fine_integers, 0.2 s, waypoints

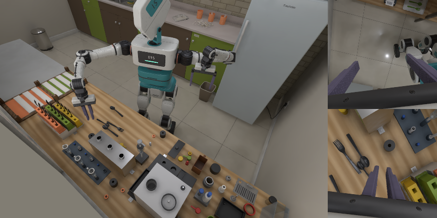R 586 -304 130, 18 9 -98, 49 -87 1, 20. L 199 380 264, 0 0 -100, 0 -100 0, 128. Base. Camera 1148 314 1016, -65 -13 -75, -24 97 4
58649,-30417,12986,-29844,-7750,-3032,2001,19942,37952,26427,-31412,-23,6,12800,0,0,0

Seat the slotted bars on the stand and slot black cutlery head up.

57157,-26028,11073,-29310,-11630,-25,2001,19939,37957,26376,-31422,-28,-5,12800,28,8,4
